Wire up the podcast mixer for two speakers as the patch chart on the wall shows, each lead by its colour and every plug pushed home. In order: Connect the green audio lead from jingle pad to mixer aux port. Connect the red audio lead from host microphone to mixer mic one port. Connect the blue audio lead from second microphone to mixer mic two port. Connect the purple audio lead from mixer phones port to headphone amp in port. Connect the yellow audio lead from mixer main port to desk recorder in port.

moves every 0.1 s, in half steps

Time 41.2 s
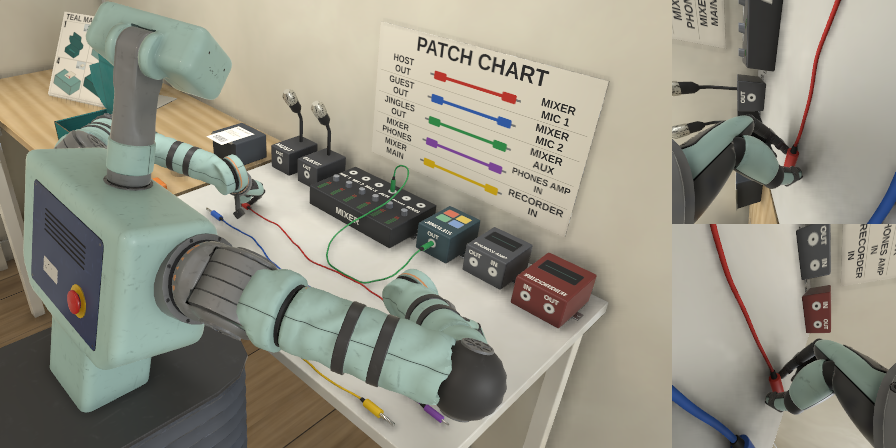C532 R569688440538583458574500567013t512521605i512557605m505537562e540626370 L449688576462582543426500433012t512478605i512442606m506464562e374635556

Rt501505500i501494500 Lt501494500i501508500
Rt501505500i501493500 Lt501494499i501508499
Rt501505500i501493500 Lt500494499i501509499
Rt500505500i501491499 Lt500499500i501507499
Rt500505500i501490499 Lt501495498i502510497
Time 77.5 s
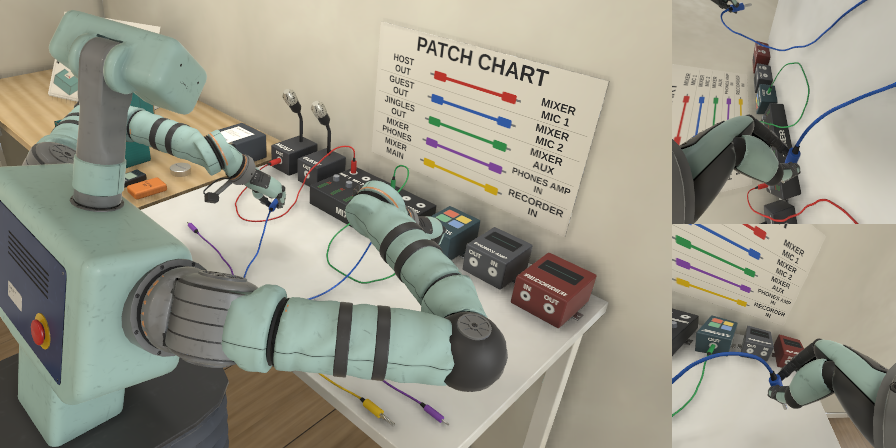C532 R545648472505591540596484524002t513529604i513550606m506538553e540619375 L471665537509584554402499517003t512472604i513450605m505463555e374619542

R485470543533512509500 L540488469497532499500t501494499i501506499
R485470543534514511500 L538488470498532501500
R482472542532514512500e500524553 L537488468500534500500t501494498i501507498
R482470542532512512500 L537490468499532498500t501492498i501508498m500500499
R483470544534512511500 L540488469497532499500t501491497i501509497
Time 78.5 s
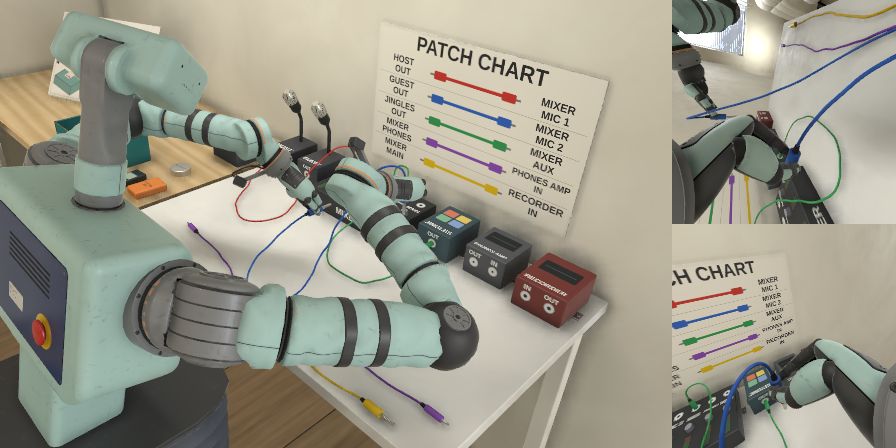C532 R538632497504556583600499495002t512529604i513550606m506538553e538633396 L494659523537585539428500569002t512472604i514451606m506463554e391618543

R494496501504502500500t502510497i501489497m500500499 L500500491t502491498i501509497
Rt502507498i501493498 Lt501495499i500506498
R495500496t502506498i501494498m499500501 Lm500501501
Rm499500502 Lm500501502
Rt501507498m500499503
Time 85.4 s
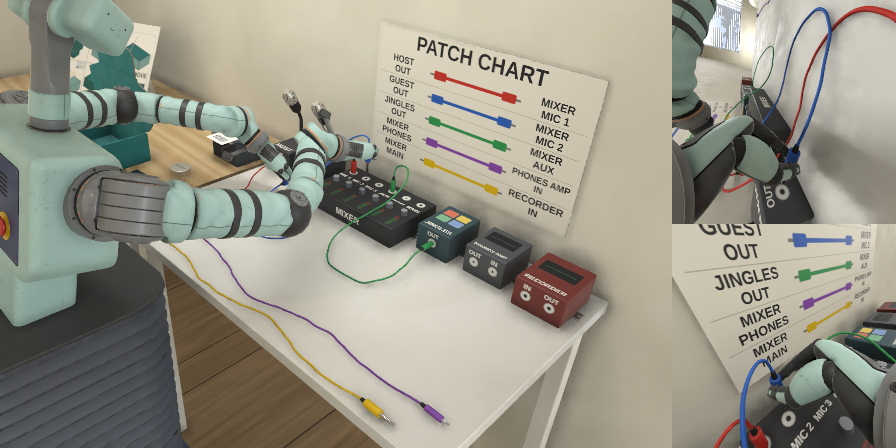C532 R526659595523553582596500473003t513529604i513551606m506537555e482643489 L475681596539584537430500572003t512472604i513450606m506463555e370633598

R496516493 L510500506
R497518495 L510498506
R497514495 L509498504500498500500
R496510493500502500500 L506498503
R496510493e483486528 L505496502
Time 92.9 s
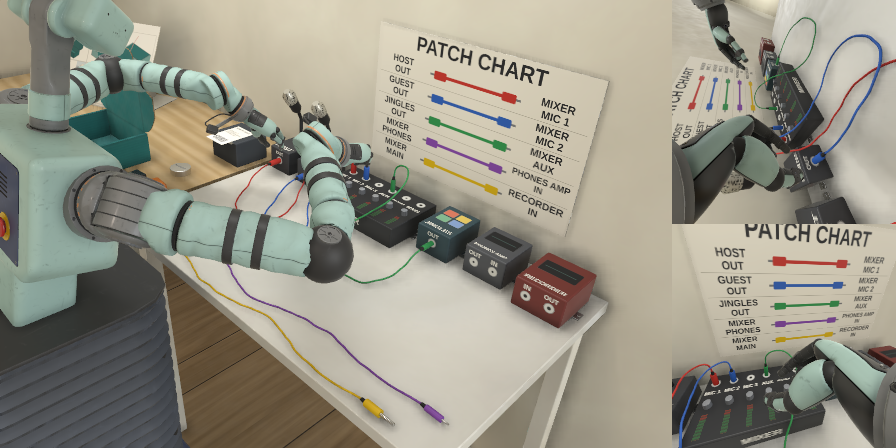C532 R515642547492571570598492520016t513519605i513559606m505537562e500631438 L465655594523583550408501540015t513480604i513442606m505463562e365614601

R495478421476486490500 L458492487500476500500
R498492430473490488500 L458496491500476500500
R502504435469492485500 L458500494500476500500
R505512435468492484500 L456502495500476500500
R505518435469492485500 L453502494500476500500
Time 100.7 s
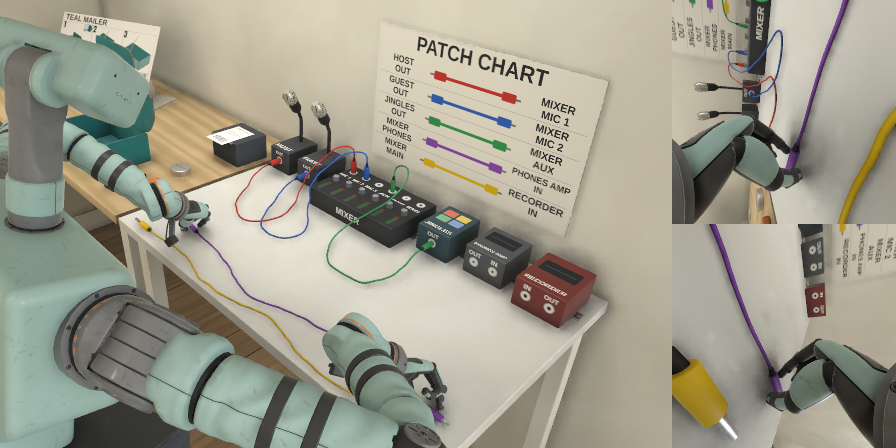C532 R547688415541583462573495569012t511522604i513557606m505537562e524631344 L422688548470583548420505440012t511478604i513442606m505463562e351619528

Rt502498500 Lt502501501
Rt502502500i499497500 Lt502499501i500504500
Rt502504500i500495500 Lt502497501i500506500
Ri500494500 Lt502496500i500506500
Rt502505500i500494500 Lt502495500i500506500
Ri500493500 Lt502494500i500506500
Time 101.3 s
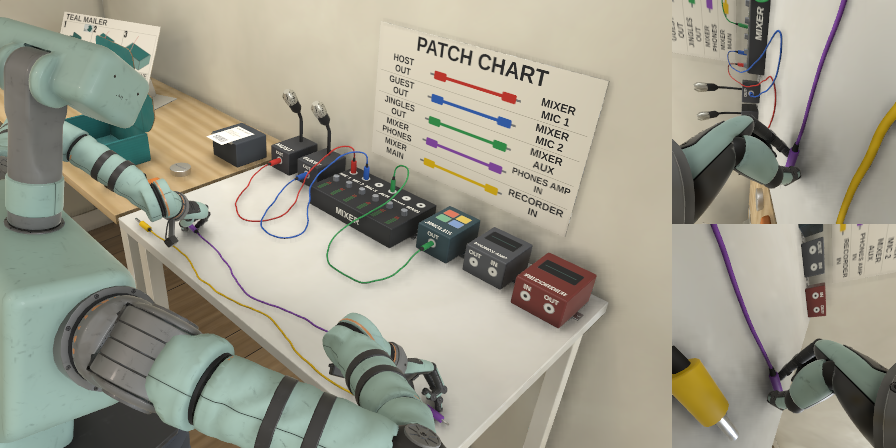C532 R547688415541583462573495569008t510524604i513553606m505537562e524632345 L422688548470583547420505440008t510476605i513448606m505463562e351619528

Rt502505500i501493499 Li501507500
Rt502505500i501492499 Lt502494500i501507500
Rt502505500i501491499 Lt502493500i501508499
Rt502505500 Lt502495499i501507498
Rt502502499i501494498 Lt503491497i502510496m500500498
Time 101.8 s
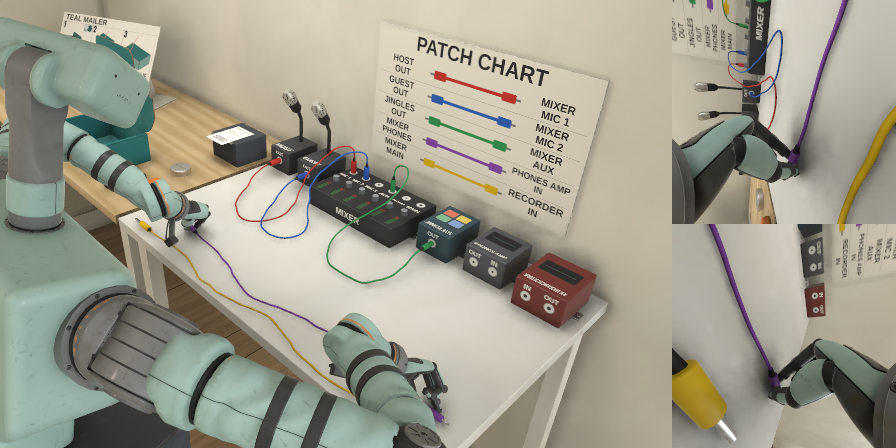C532 R547688415542583463572494569002t511528605i513549607m505537562e524632345 L422688548470583548420506440002t510472605i513452607m505463562e351619528

Rt503506498i502490497m500500499 Lt504488495i503514494m500500497
Rt503510497i503487495m500500497
Rt503512496i503486494 L497506499t502487496i502515495m500500497
R498506497i502485494m500500497
Rm500500497
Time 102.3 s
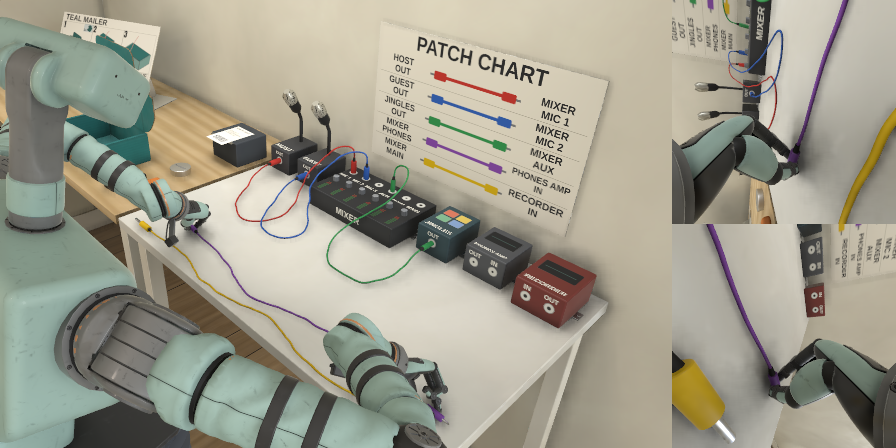C532 R547688415542583463572494569000t512530604i514548606m505537559e524631344 L422688548470582548420506440001t511471604i513453606m505463558e351619528

Rt501510497i502485495 Lm500500497
L497504499
R499500498m500500497 L497498499
R499492498 L499490498t503487496m500500498
R497480499 L501474497t503489497i502512496m500500498
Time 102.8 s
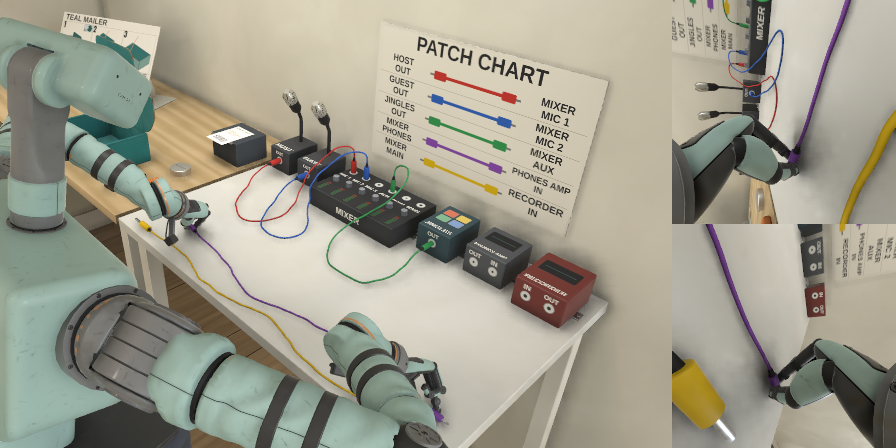C532 R547688415541583463573495569001t511529604i513547606m505537555e524631344 L422687549470583548420505440001t511471605i513453606m505463555e351618528

R496468500t502508498i502490497m500500498 L503460494t503492498i502509497
R490454508t501505499i501493498m500501499 L510446490499498498500t502493498i501508497
R486446517500498500500t501506499e509474516 L518440488498496497500m500500501
R487456521500488500500t501507498m500500501 L522450490492494486500m500500502
R486472524498476501500m500499502 L525462495486488476500i501507498
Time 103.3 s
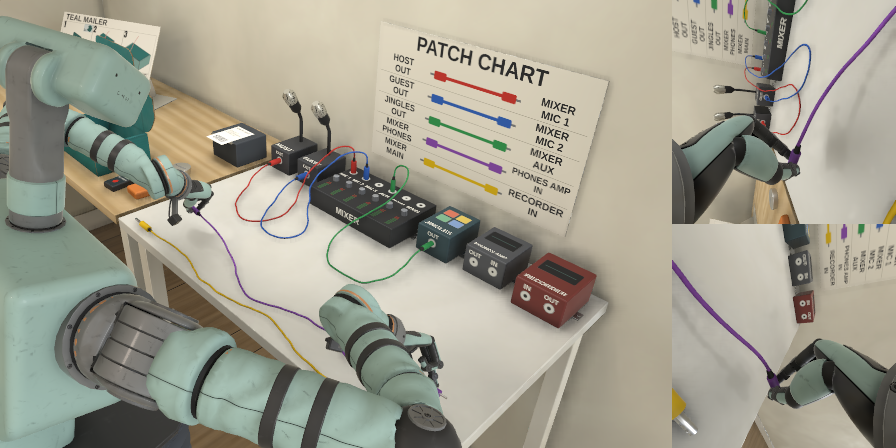C532 R545676418542583464571495570002t511528605i513547606m505538554e525625345 L425674546471584546422507438001t511472605i513453606m505463554e350612527

R486484528498470501500 L529468498486486471500
R485488531500468500500 L532470496485486469500
R484488532500468500500 L534470495485486469500
R484488534498468501500 L532468496485486469500i502509497e510488501
R486488533498466501500 L532470496485486469500i501508497
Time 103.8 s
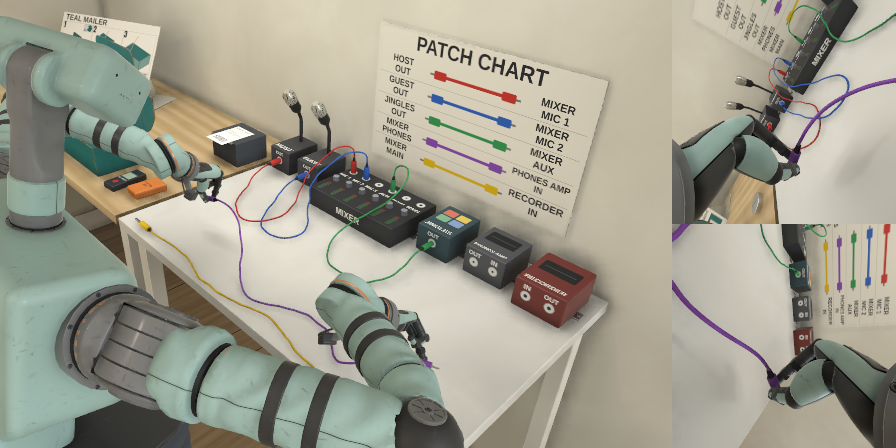C532 R542672427551583476548496588001t511528605i513547606m505537556e525623345 L435665545492595530434518427001t511472605i513453606m505463555e351609527

R486490533501466502500 L535470497485486469500t502491498i502509497
R484490534501466502500t502509497i502491497 L535468497485486469500t502492498i501507498
R484490534501466502500t502510497i502490497m500501499 L532470496485486469500i501508498
R484488534501468502500t502511497i502489496m500501498 L532472496485486469500t502491498i501510497
R484488534498468501500t502512497i502488496 L534472495485486469500t502490497i502511496m500500499
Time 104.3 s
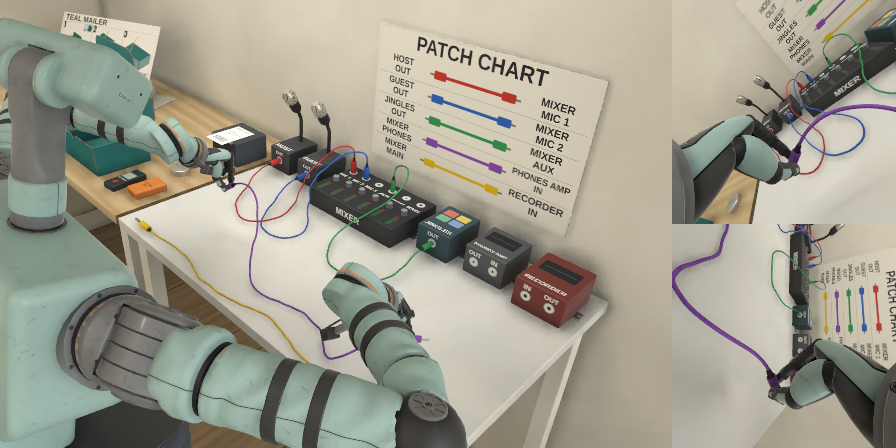C532 R538668438555583494515497599001t511528604i514547606m505537555e526621346 L446656544519597516453523415001t511472605i513453606m505463556e353608528

R486490533498466501500t502511497i501489496m500500498 L534470495485486469500t502489497i502512496m500500498
R487490535501466502500t501507498i500493498m500500499 L532470496485486469500t502487496i502512495
R486490533501468502500t502508498i500492497 L531472494485486469500t502486496i501513495m500499498
R486490533498468501500t502507498i501493498m500500501 L533472493485486469500
R486490533498466501500m500500502 L534472495485486469500
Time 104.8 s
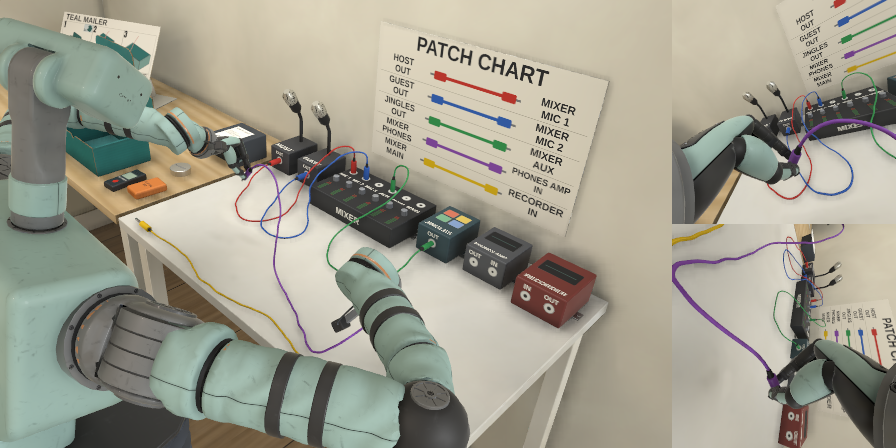C532 R534665449554584510483499599001t511528605i513547606m505538553e527620349 L457647543545589506472521406001t511472605i513454606m505462553e356609529

R484490534499466503500 L534472495485486469500t503487496
R484490534500468500500t501508498i501491497 L533474493485486469500
R486488533500468500500t501509497i501490496 L533472493485486469500e525506504
R487488535499466503500t501508498i501491497m500500499 L533472493485486469500e525506504
R487490535498466501500t502510497i502490497 L533472493485486469500
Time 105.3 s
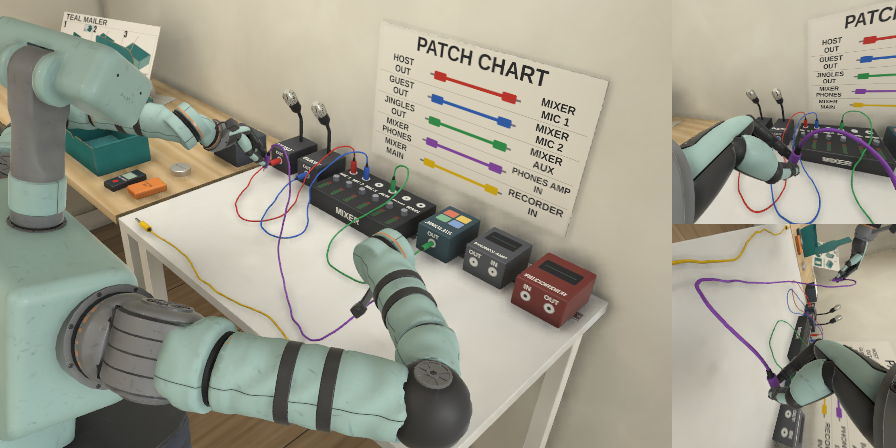C532 R530661459547585525453500588001t511528605i513547606m505538555e528619356 L467638542568573502490512401001t511472605i513454606m505462553e361611530

R486490533500466500500t502511497m500500498 L534474495485486469500
R486488533500468500500i502488496 L534474495487486468500
R488490527500474500500t502513496i502487495 L527480494488488475500
R490494519501480502500 L518486495492492482500
R494496510t502510497i501489496 L509490495496496489500t503488496i502512496
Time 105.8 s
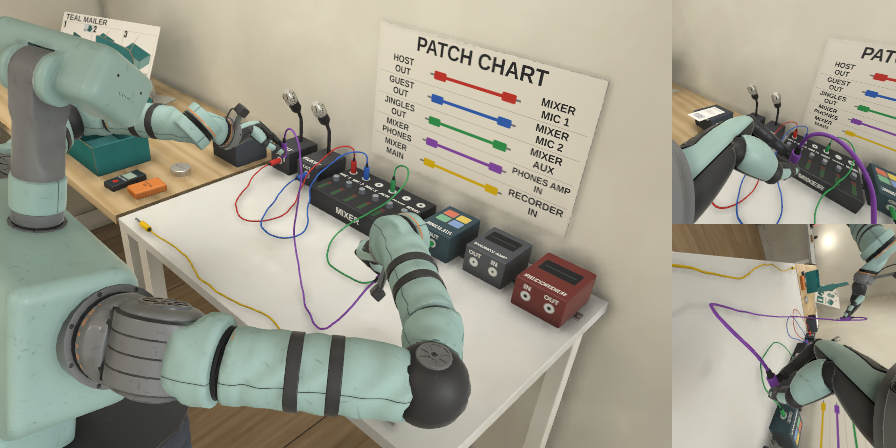C532 R527658468538585536431500573001t511529605i514547606m505538553e529620363 L476631541584554503503500400001t511472605i513454606m505462553e368615531

R497500502500496500500t502507498i501492497 Lt502492498i501508498
Rt502506498i501494498m500500501 Lt502493498i501507498m500501501
Rt502507498m500500502 Lm500501502
hold
Lt503491497m500500502
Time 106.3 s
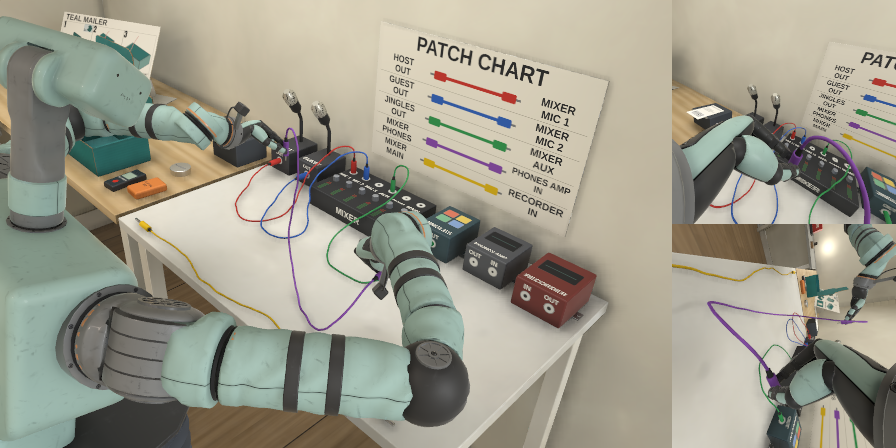C532 R527658469537585537430500571002t512528605i514547606m505538555e529620364 L477631541585553503504500400002t510474605i514455606m505463554e368616531

hold
hold
hold
hold
hold
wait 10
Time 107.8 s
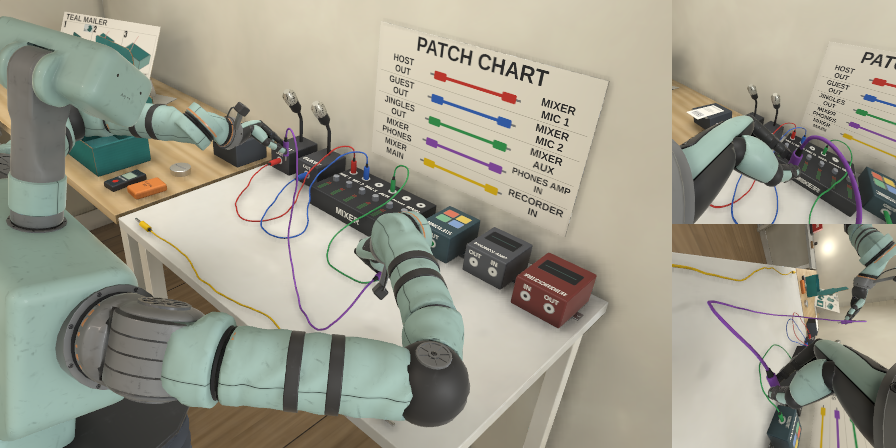C532 R527658469537585537430500571002t512528605i514547606m505538555e529620364 L477631541585553503504500400002t511474605i514455606m505463556e368616531

B506495500
B517487500
B529479500
B538473500
L498492488 B544469500
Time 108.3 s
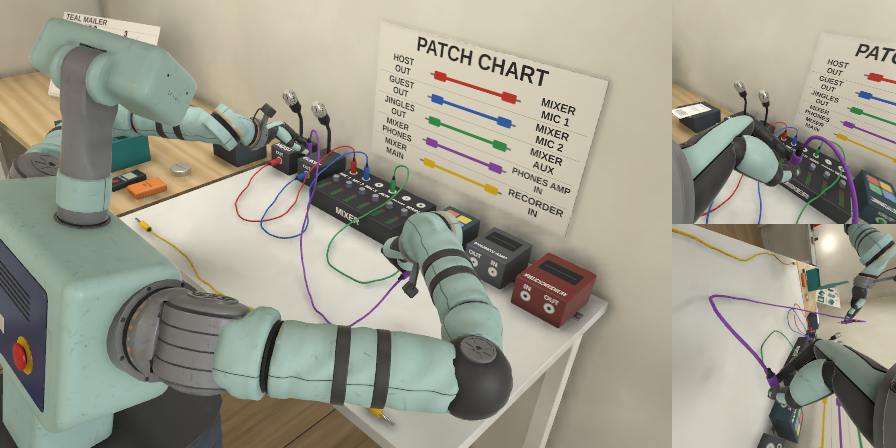C532 R539660471537586536430500571002t512528605i514547606m505538555e543620365 L489633544585553503504499400002t511474605i514455606m505463556e381615532

B544469500
B539472500
R490494494 B530478499
B519487499
hold
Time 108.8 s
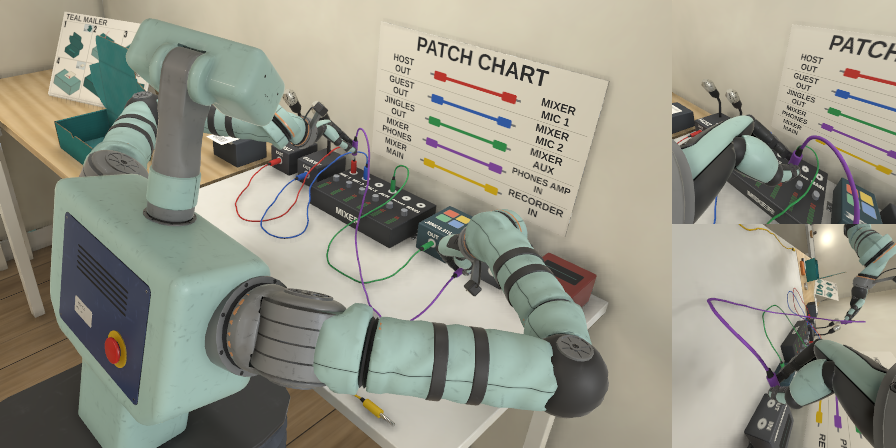C532 R565659473536586537430499571002t512528605i514547606m505538555e565618366 L515632546584553503504500400002t511474605i514455606m505463556e402614536

hold
hold
hold
hold
hold
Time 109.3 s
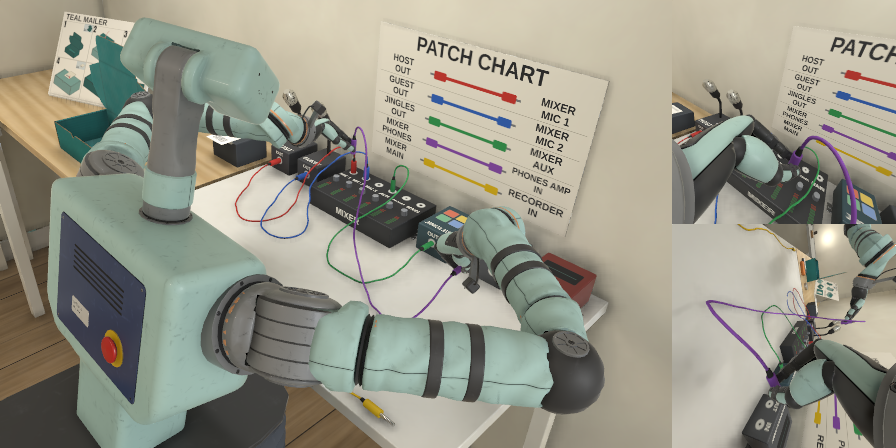C532 R563658474537585537430500571002t512528605i514547606m505538555e566619367 L513631546585553503504500400002t511474605i514455606m505463556e403614536

hold
hold
hold
hold
R496502497 L498502497
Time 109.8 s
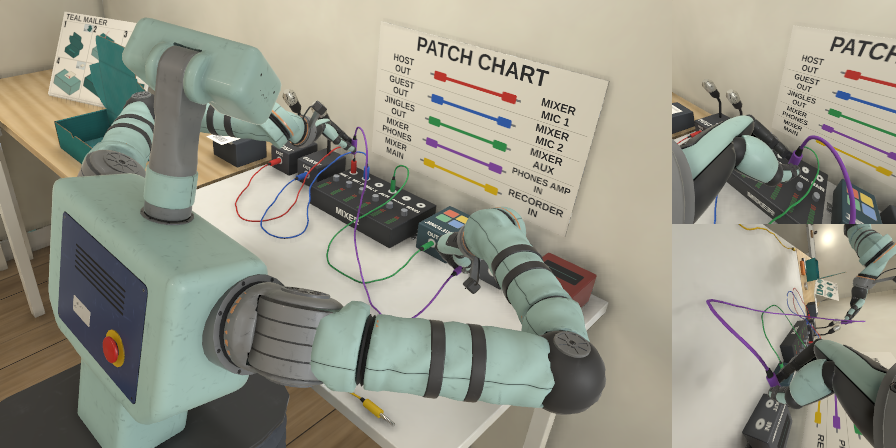C532 R564658474537585537430500571002t512528605i514547606m505538555e566618367 L513631546585553503504500400002t511474605i514455606m505463556e402614536

R497506499 L506504499500498500500
R500512504 L526508502500492500500e560542501
R505520509 L550516504500486500500e594566496
R510530513 L575526507500480500500t504488497e624586484
R511536519 L588530510502476499500t504487497i501506498e639594466
